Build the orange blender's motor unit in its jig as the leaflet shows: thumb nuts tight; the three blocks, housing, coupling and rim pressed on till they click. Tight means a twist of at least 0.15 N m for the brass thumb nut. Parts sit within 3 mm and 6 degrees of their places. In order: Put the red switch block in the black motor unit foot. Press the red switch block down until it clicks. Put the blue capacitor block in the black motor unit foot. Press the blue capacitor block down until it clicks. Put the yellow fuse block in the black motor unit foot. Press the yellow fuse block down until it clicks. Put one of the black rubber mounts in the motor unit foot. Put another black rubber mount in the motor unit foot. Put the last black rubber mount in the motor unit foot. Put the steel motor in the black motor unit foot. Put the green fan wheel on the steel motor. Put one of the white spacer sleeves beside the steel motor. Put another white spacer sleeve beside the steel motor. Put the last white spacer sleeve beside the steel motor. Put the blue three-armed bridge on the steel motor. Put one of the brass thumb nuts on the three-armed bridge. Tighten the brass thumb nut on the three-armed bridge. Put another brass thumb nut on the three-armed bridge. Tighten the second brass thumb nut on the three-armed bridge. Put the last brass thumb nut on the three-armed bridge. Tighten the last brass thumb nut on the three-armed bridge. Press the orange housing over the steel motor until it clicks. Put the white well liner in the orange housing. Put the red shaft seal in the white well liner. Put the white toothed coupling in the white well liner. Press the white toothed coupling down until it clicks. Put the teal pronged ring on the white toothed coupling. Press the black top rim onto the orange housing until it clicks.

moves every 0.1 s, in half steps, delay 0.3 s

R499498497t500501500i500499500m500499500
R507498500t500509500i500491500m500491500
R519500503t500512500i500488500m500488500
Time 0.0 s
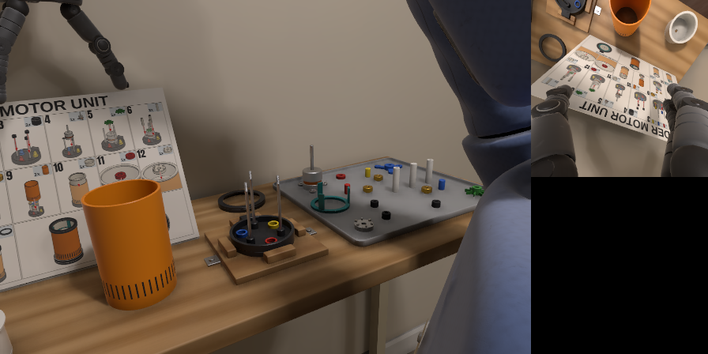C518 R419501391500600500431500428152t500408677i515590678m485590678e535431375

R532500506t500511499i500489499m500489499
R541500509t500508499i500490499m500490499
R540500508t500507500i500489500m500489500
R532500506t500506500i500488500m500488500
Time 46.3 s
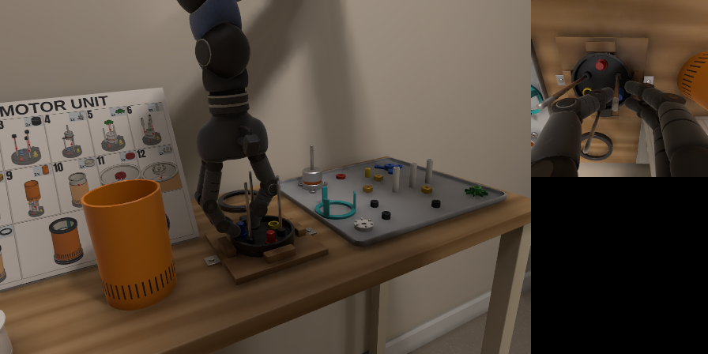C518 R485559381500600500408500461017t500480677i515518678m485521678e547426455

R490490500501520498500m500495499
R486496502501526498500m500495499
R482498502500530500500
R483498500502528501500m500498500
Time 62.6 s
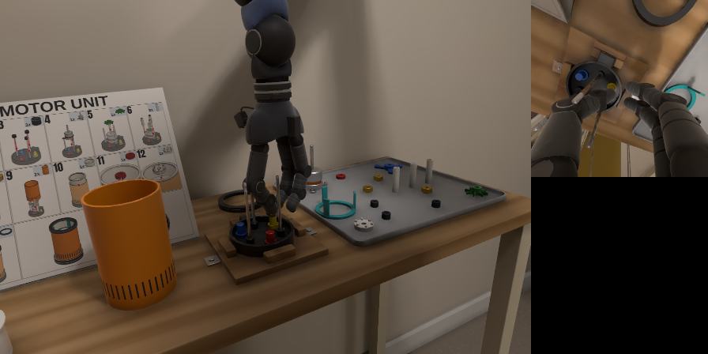C518 R500557392498600498568502573014t500482675i515519678m485519678e560412462

R498428496t500498501e501446498
R510420497502506497500t500499498i500503500m500503500e513440502
R530440497501516498500t500500497e530460507
R546472501501524498500
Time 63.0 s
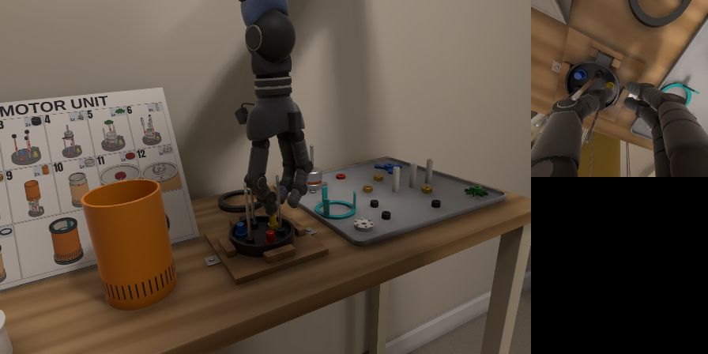C518 R501555392499600499568501573019t500478679i515519678m485519678e561410462

R558504505501532498500i500501500
R563522506500536500500
R565526505500536500500
R565526505501538498500
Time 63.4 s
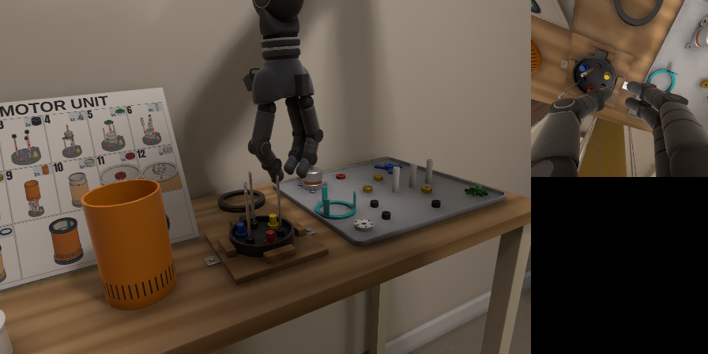C518 R507541393500600500576500566022t500477677i515521678m485521678e566400464

R565526502501538498500
R565526502500536500500
R566526504500536500500e595558519
R565524505501536498500e591558514
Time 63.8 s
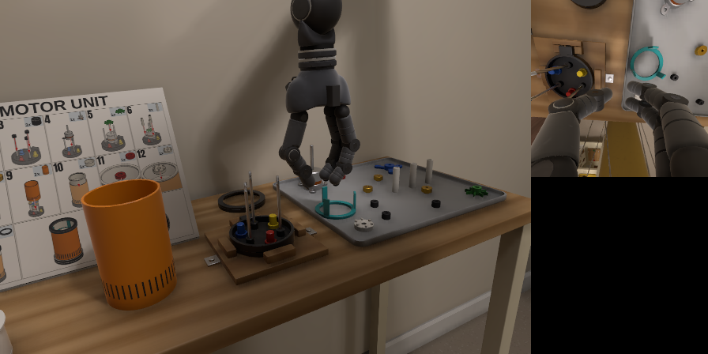C518 R521547395500600500591500541023t500477676i515522678m485521678e578407468

R567526506501536498500e583544508
R562526503500536500500e595550505
R558522502500532500500e596550500
R549516503503526500500e570530499
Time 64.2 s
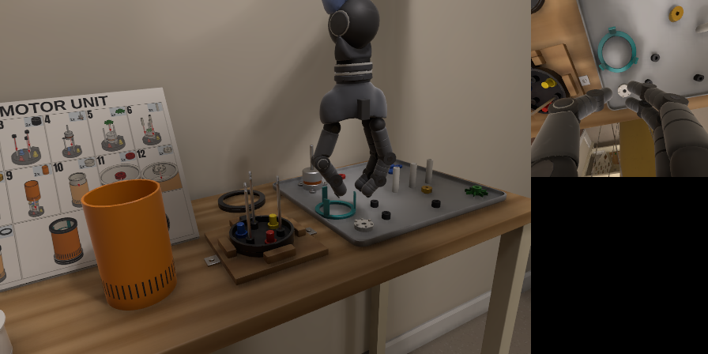C518 R536553396500600500599500514023t500477676i515522678m485522678e595417471

R534514500503520500500e544514500
R518506498500512500500
hold
hold
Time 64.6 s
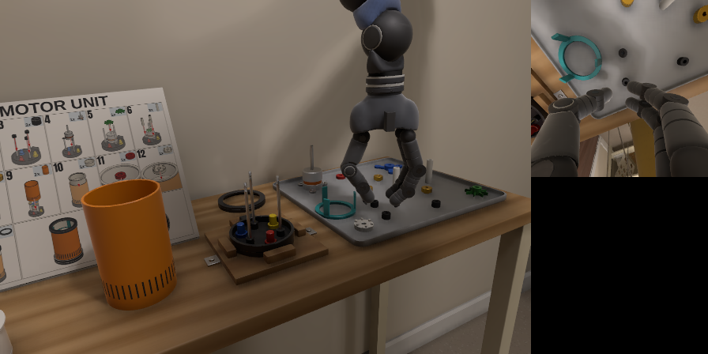C518 R549558398500600500599500489023t500477676i515522678m485522678e612426471

hold
hold
hold
hold
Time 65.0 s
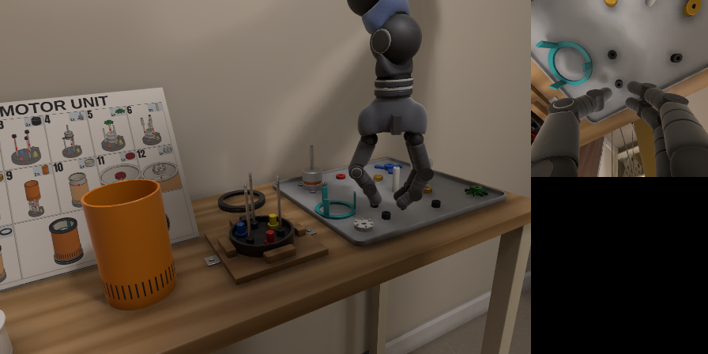C518 R551559398500600500599500484023t500477676i515522678m485522678e615426471

hold
R500516497
R498534496
R498534496
R500524497
hold
R500500497
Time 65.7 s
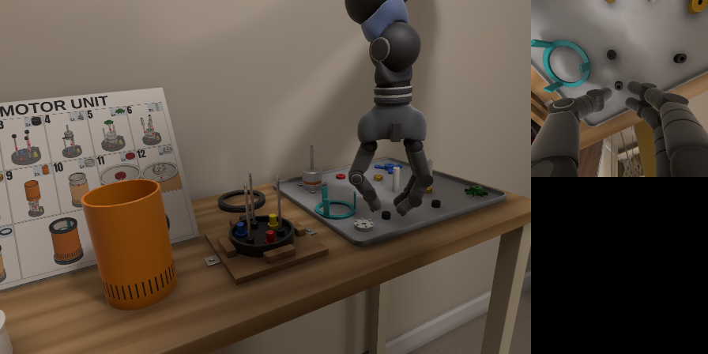C518 R551564398500600500599500484023t500477676i515522678m485522678e614429471

R500500497t500504500i500495500m500495500
hold
Ri500495500m500495500
Rt500505500i500495500m500495500
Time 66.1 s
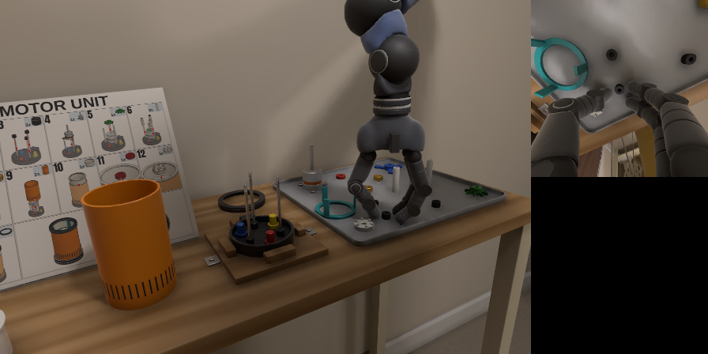C518 R551567398500600500599500484022t500477676i515522678m485522678e614432471

Rt500505500i500495500m500495500
Rt500505500i500495500m500495500
Rt500506500i500495500m500495500
Rt500507499i500494500m500495500
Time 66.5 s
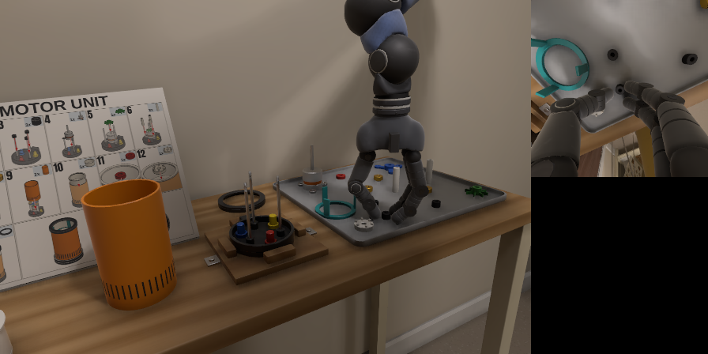C518 R550567398500600500599500484015t500479677i515517678m485516678e615432471

Rt500503499i500499500m500498500
Rt500506497i500497498m500499499
Rm500499499
Rt500507498i500496498m500498499
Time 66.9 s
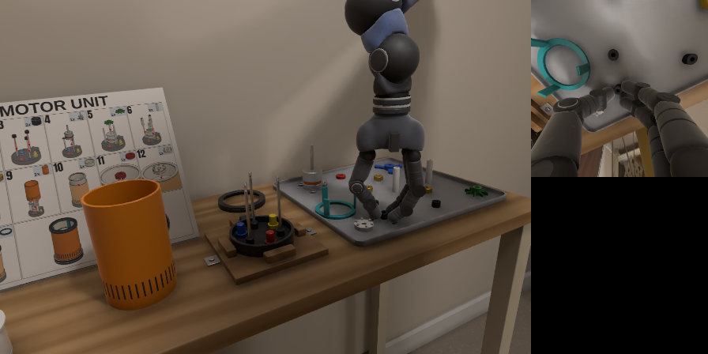C518 R550566398499600500599501484008t500480678i515512679m485510678e615431471

Ri500495498
hold
hold
hold
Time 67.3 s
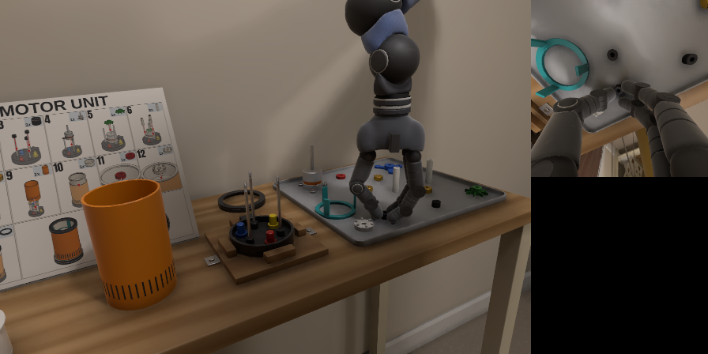C518 R550567398499600500599501484006t500482677i515512678m485509677e615432471

R502488497
R499474494
R484456491e482470502
R466446483
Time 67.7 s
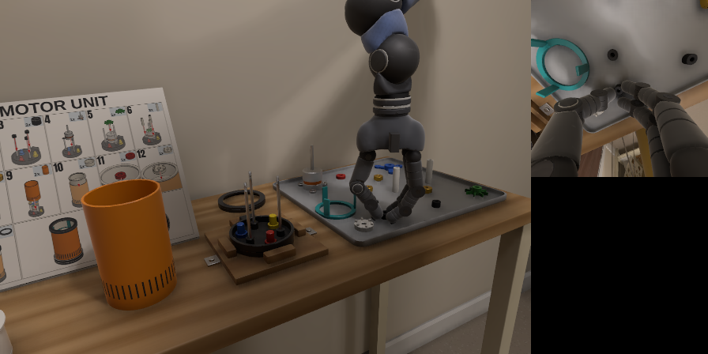C518 R550567398499600500599501484005t500482677i515512678m485507677e615432471

R443444473
R426446466
R417446465501502498500e400468495
R418446463e399460489
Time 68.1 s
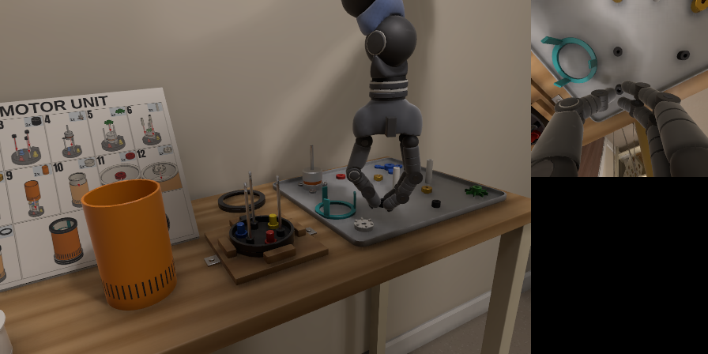C518 R547558397499600500599501484004t500483677i515512678m485507677e610426471

R418444463
R418444463
R420448464
R420448464500502500500
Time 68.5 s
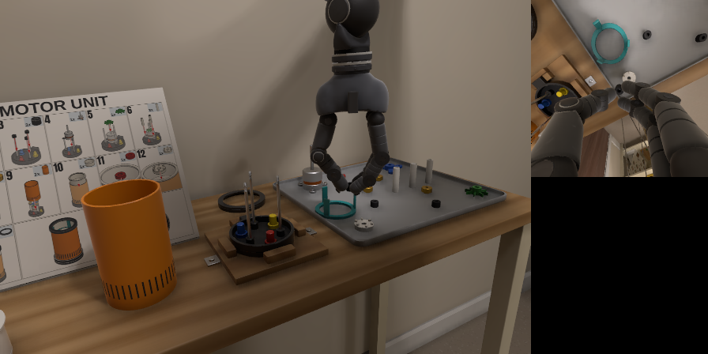C518 R530547390500600500599500483004t500483677i515512678m485507677e587419470

R424450465e432464475
R432460468e434448475
R452482478e449446478
R471502486e467476484
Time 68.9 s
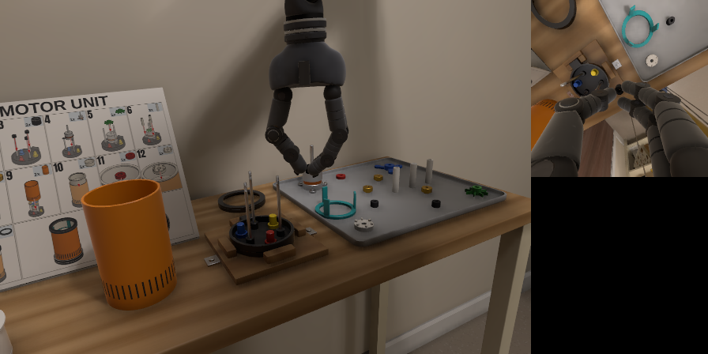C518 R514536383500600500599500483004t500483677i515512678m485507677e567411465

R490510490e494502498
Re506506502
R500498500
hold
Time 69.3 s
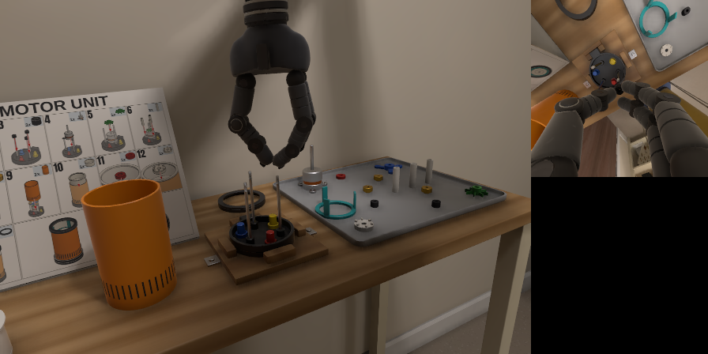C518 R501531377501600500598499482004t500483677i515512678m485507677e553402459

hold
hold
hold
hold
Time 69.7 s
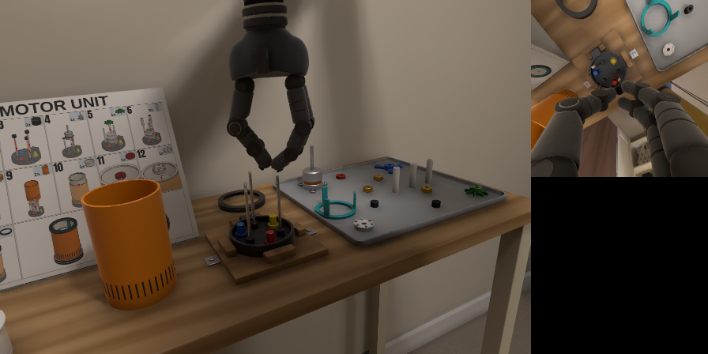C518 R500532377500600500598500482004t500483677i515512678m485507677e553402459

Rt500503499
hold
hold
R500506503
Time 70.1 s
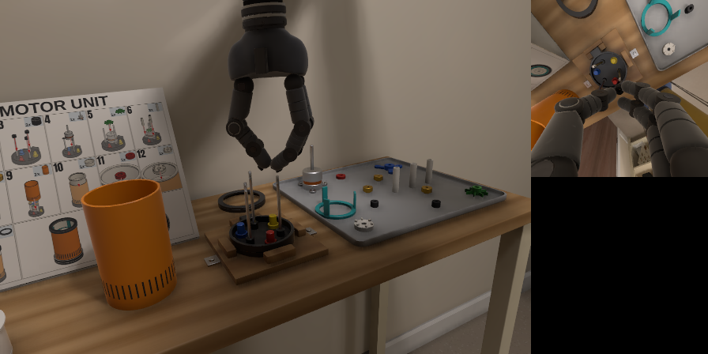C518 R500532377500600500598500483004t500483677i515512678m485507677e553402459

R504514508
R504516508
R502514504
R500512500
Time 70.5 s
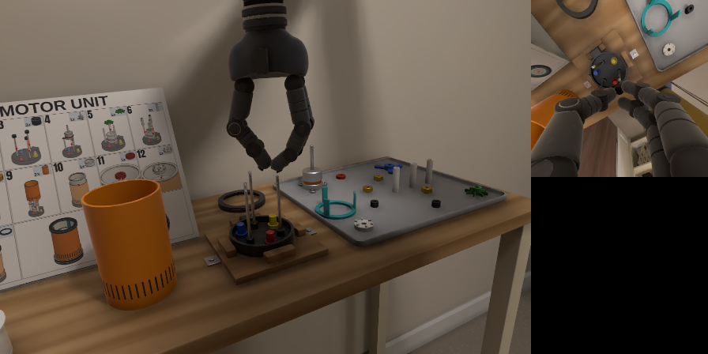C518 R500532378500600500598500482004t500483677i515512678m485507677e554403459

R500508497
R501504496
hold
hold
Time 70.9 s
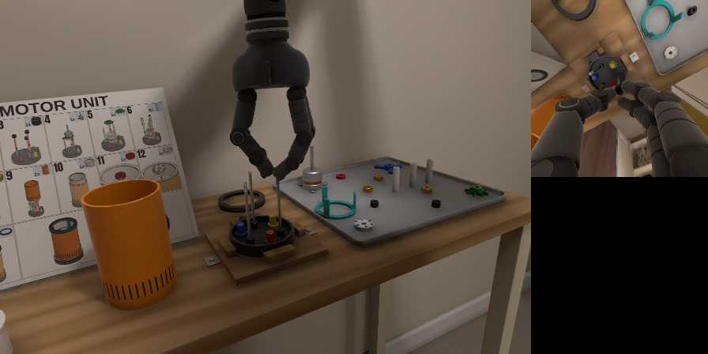C518 R501536379500600500598500482004t500483677i515512678m485507677e555405460

hold
R500514497
R500532497i500493498
R501550498e497536500
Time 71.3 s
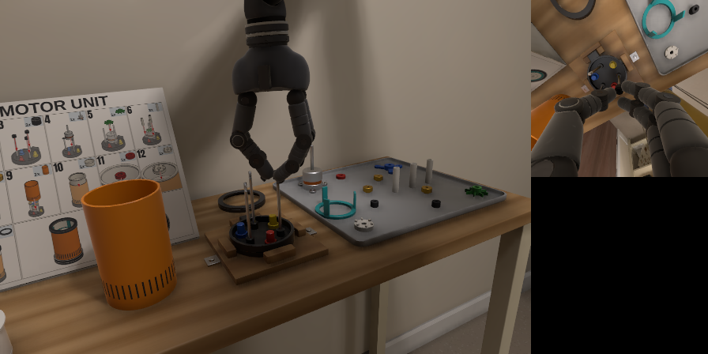C518 R501537379500600500598500482004t500483677i515512678m485507677e555406460

R501562498
R501566496
R502562497
R502546497
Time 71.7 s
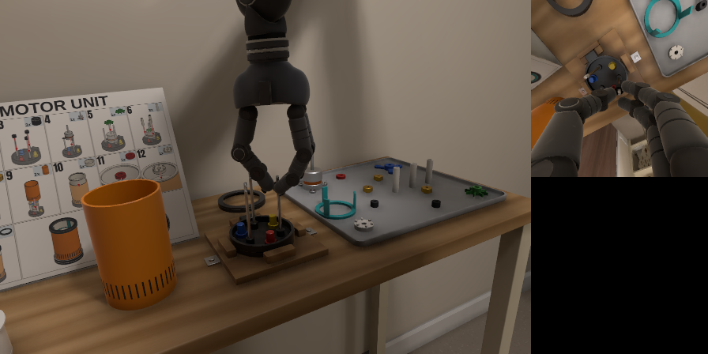C518 R501544379501600500598499482004t500483677i515512679m485507677e554411460

R500530497
R501514496
hold
hold
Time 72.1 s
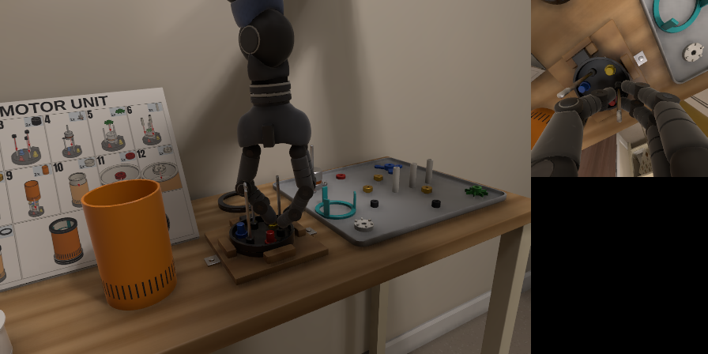C518 R501557379501600500598499482005t500483677i515512679m485507677e553422459

hold
Rt500502500i500497499
Rt500499500i500499500
Rt500498500i500502500m500502500
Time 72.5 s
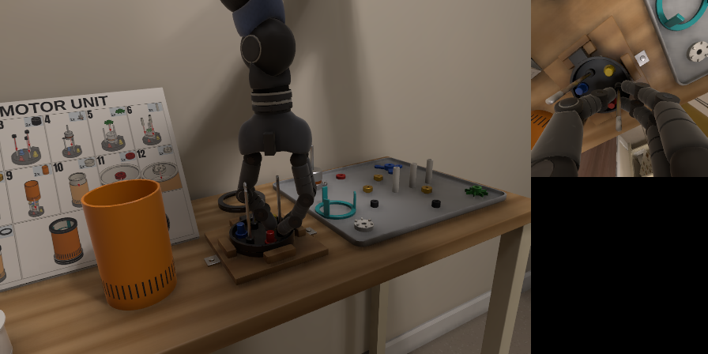C518 R501559379500600500598500482005t500483677i515512679m485507677e553423459

Rt500497500i500503500m500503500
Rt500496500i500504500m500505500
Rt500493500i500510500m500511501
Rt500496500i500511500m500511501
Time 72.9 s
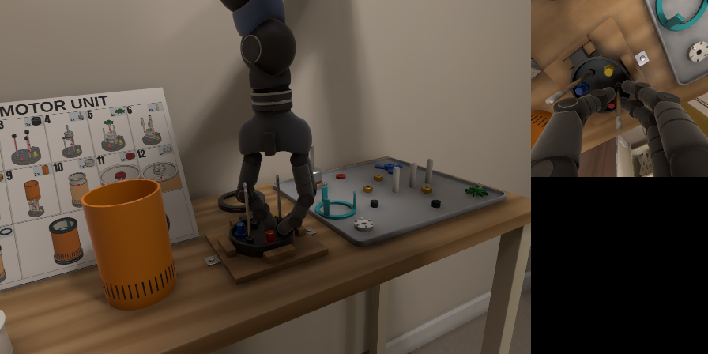C518 R501559379500600500598500482007t500481677i515513679m485508677e553423459

Rt500499500i500511500
Rt500502499i500508500
Rm500502500
Ri500498500
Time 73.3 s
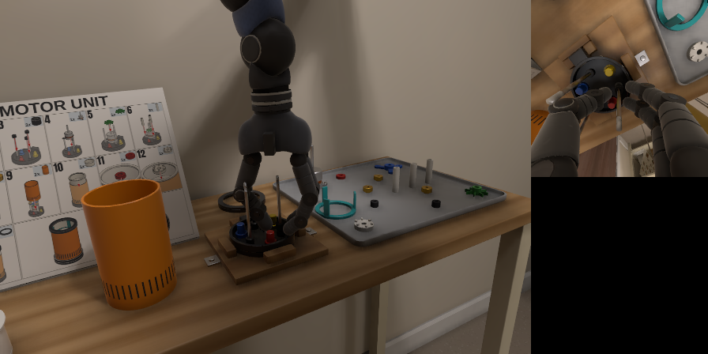C518 R501559379500600500598500482022t500475677i515521678m485518678e553423459

Ri500496500m500502500
hold
Rm500502501
Ri500499500m500501500
R500488497
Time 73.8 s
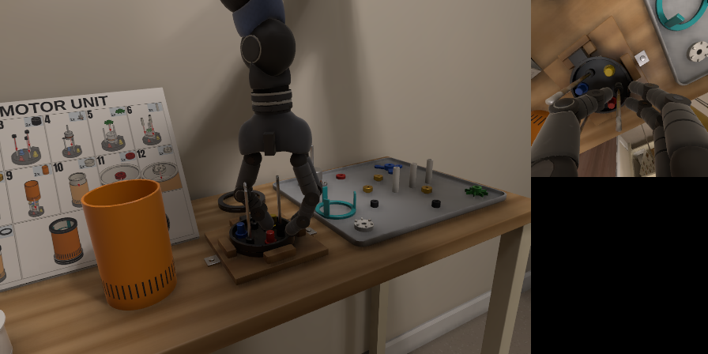C518 R501559379500600500598500482023t500477676i515524678m485521678e553423459

R500470497m500499500e505478504
R500448497e505460504
R500424497
R500406497
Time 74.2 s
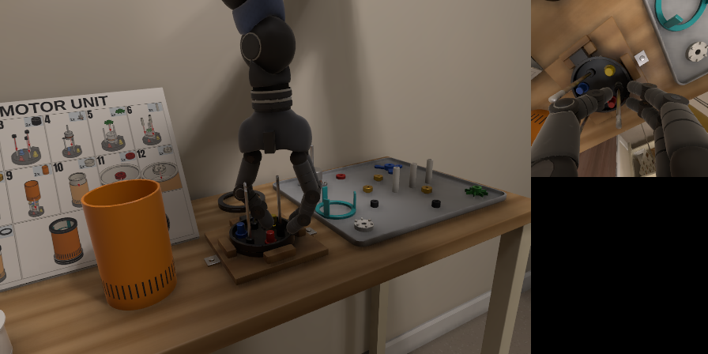C518 R501558379500600500598500482022t500477676i515522678m485522678e553423459

R501400498e515424503
R512418504500506500500
R530454519501518498500
R547492534501528498500
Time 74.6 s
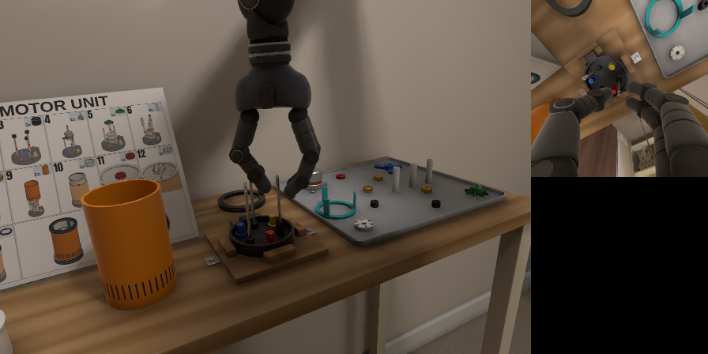C518 R501540379500600500598500482022t500477676i515522678m485521678e555411460

R558520539498534499500
R564532541498536499500e583524528
R564534541501536498500e583526525
R561532539503536500500e591532524
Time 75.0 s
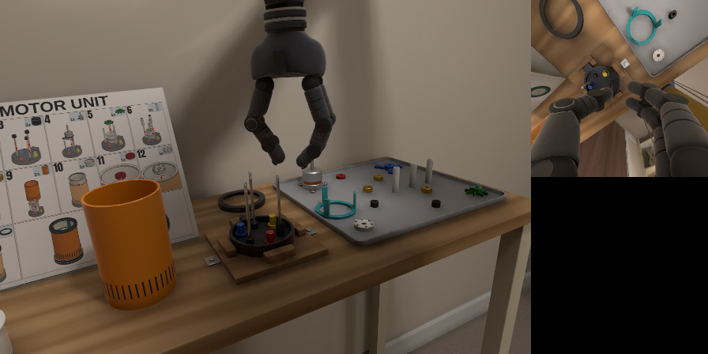C518 R509533385500600500594501467022t500477676i515522678m485521678e564403463

R564534538500536500500e594530521
R561532542500534500500
R563532543502534501500
R564536541503536500500
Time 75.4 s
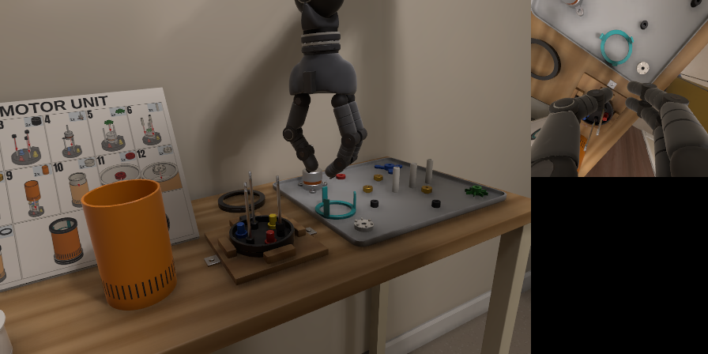C518 R521540394500600500583500445022t500477676i515522678m485521678e582409469

R561532542501536498500e597520509
R558534539500534500500e596520500
R554532534502532501500e590518498
R543530526503524500500
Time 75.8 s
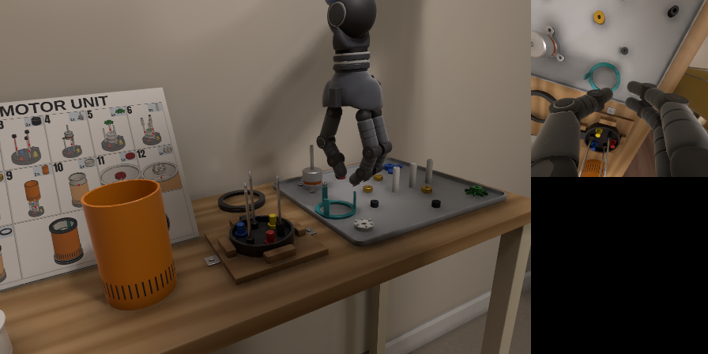C518 R537549405500600500563500422022t500477676i515522678m485521678e603415472

R524530515500512500500
R509524504500504500500
hold
hold
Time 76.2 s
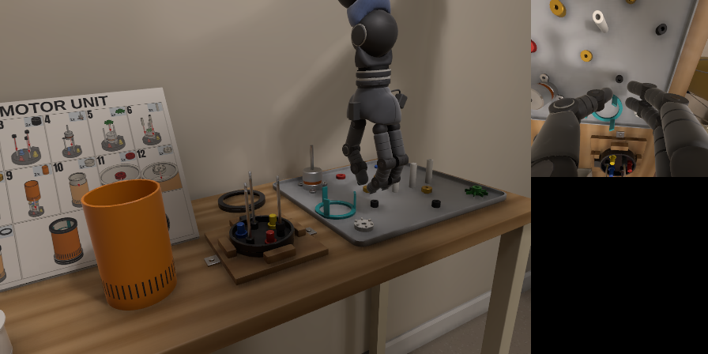C518 R547557413500600500545500411022t500477676i515522678m485521678e620419472

hold
hold
hold
hold
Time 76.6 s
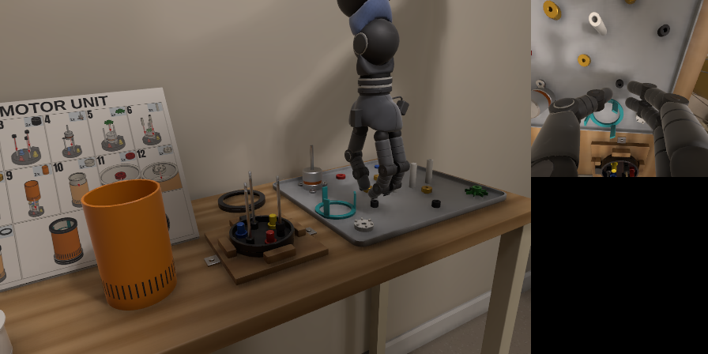C518 R548559413500600500544500410022t500477676i515522678m485521678e622421471

R500498497
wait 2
R500516497
R500532497
R500532497
R500522497500502500500
R501510498
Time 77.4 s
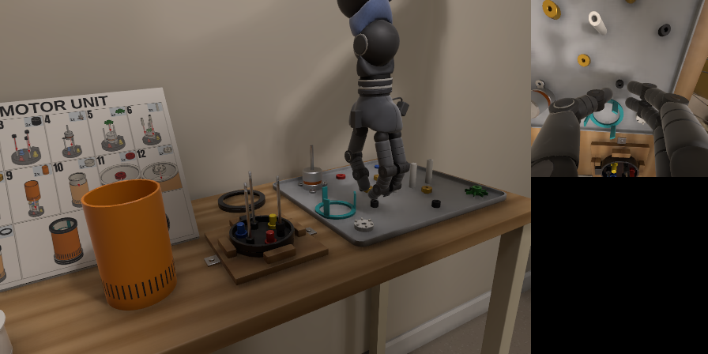C518 R548561413500600500544500410022t500477676i515522678m485521678e622422471

hold
R500498497
Rt500503500i500496500m500496500
Rt500504500i500495500m500495500
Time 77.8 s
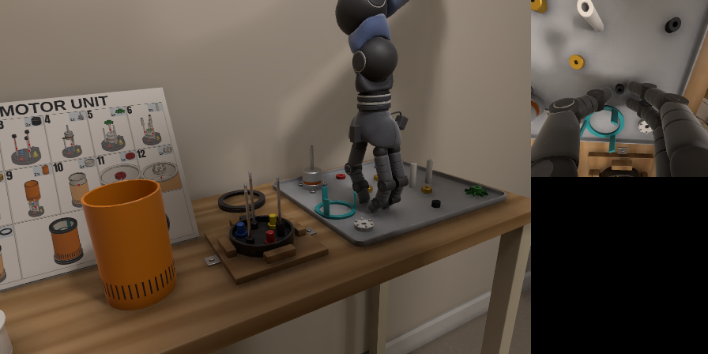C518 R548567414500600500544500410022t500477676i515522678m485521678e621425471

Rt500504500i500495500m500495500
Rt500504500i500495500m500494500
Rt500504500i500495500m500494500
Rt500504500i500495500
